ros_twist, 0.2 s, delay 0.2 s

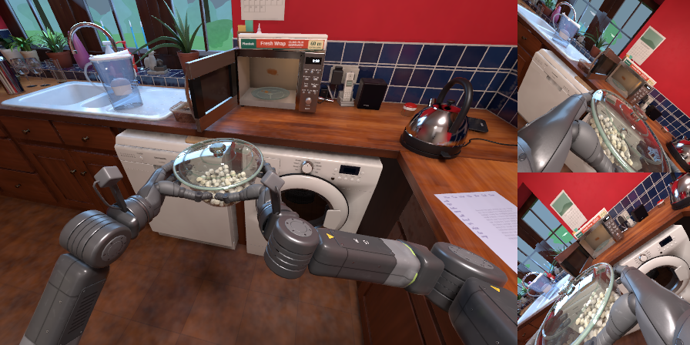R 502 48 1068, 57 79 -23, 81 -58 1, 96, tips 15 -20 118, 19 123 114, 3 119 117, -12 114 117, -28 111 97. L 506 141 1069, 49 -84 -23, -86 -50 -1, 96, tips 14 18 119, 19 -122 114, 3 -118 119, -13 -113 118, -28 -110 98. Base. Head 0 34. Camera 105 1 1389, 80 0 -60, 0 -100 0

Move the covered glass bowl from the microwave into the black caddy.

right_twist: {linear: {x: 0.003, y: -0.002, z: -0.001}, angular: {x: 0.00, y: 0.00, z: 0.00}}
right_gripper: {position: 0.096}
right_thumb: {thumb_x: 0.000, thumb_y: 0.000, thumb_z: 0.000}
right_index: {index_x: 0.000, index_y: 0.000, index_z: 0.000}
right_middle: {middle_x: 0.000, middle_y: 0.000, middle_z: 0.000}
right_ring: {ring_x: 0.000, ring_y: 0.000, ring_z: 0.000}
right_little: {little_x: 0.000, little_y: 0.000, little_z: 0.000}
left_twist: {linear: {x: 0.003, y: -0.002, z: -0.001}, angular: {x: 0.00, y: 0.00, z: 0.00}}
left_gripper: {position: 0.096}
left_thumb: {thumb_x: 0.000, thumb_y: 0.000, thumb_z: 0.000}
left_index: {index_x: 0.000, index_y: 0.000, index_z: 0.000}
left_middle: {middle_x: 0.000, middle_y: 0.000, middle_z: 0.000}
left_ring: {ring_x: 0.000, ring_y: 0.000, ring_z: 0.000}
left_little: {little_x: 0.000, little_y: 0.000, little_z: 0.000}
cmd_vel: {linear: {x: -0.313, y: 0.001}, angular: {z: 0.07}}
head: {pan: 0.00, tilt: 0.00}
